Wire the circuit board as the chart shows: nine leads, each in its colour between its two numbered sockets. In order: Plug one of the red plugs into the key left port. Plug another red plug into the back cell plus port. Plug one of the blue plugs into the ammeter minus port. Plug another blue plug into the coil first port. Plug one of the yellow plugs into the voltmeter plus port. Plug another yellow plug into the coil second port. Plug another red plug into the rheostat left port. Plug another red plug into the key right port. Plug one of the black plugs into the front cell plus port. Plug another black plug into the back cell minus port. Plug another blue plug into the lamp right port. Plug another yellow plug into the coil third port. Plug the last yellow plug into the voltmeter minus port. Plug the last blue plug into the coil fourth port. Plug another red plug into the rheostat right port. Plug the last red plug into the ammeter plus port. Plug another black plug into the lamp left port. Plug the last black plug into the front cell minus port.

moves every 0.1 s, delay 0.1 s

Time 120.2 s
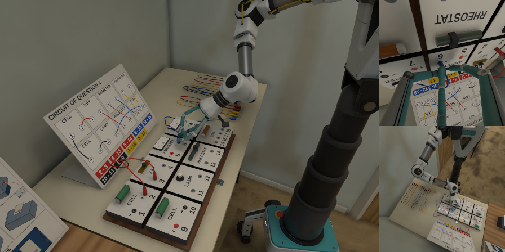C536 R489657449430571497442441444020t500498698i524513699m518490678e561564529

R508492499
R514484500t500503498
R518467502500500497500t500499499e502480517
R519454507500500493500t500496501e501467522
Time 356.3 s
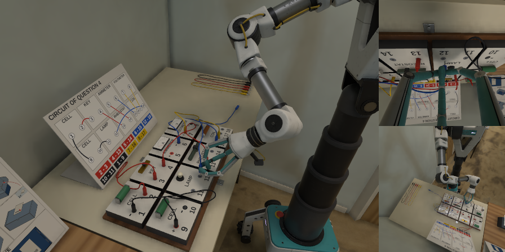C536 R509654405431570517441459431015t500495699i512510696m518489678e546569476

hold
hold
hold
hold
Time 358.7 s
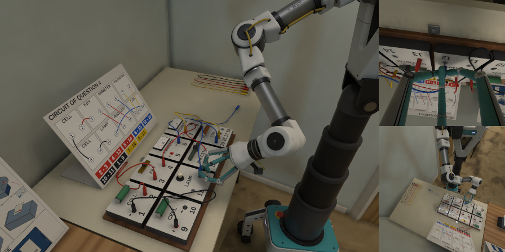C536 R509658405430566529442472424014t500495699i509512695m518489678e548571465

R502505499
hold
hold
R501501499
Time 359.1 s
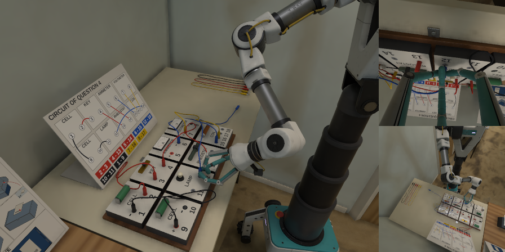C536 R509659405430566529442472424014t500495699i509512695m518489678e548572465

hold
hold
Rt500499500i508504499
Rt500501500i506504498
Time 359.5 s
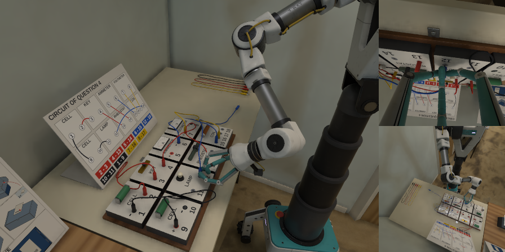C536 R509659405430566529442472424015t500495699i510512695m518489678e548572465

Rt500501500i506504498
Rt500501500i508505500
Ri505502501
Ri502501502
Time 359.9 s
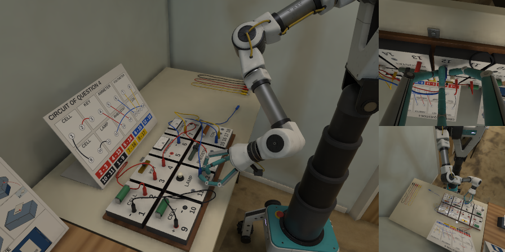C536 R509659405431566529442472424022t500495699i520518694m518489678e549572465

hold
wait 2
R501497502494500501500
R501495504488499502500
R500493506482499503500
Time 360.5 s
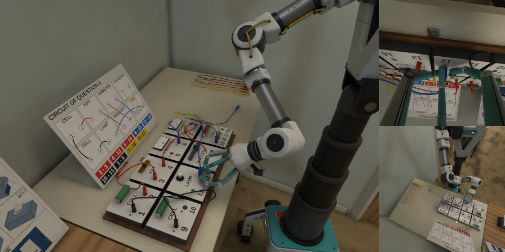C536 R509659405430567526442468425021t500495699i519518695m518489678e548572468

R500492506480499503500e494495540
R501491504479499503500e496495539
R501491503479499503500i501497502
R501493502479499503500i500495502
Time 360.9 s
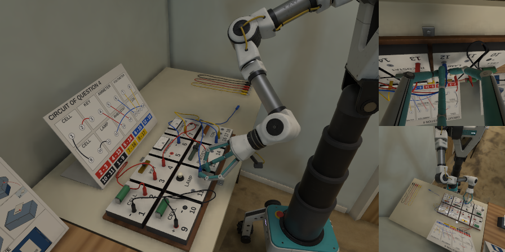C536 R509656406428568510444450434021t500496699i519517695m518489678e547570480

R501495502480499503500i500495502e507507538
R502497501486499502500i501498502e508508529
hold
hold
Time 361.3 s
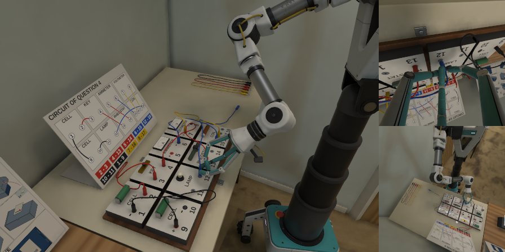C536 R509655406426567497446438443020t500496699i520513698m518489678e549572490

hold
hold
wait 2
R500498499
R499497499
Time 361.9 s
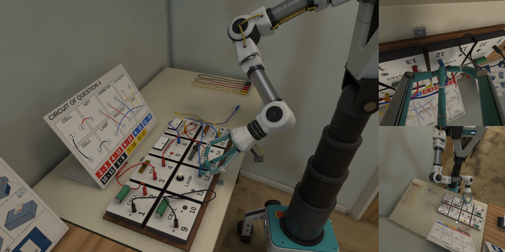C536 R509655405426567497446437444020t500496699i521513699m518489678e549572490

Rt500499500
hold
hold
Ri500500501
Ri500499501
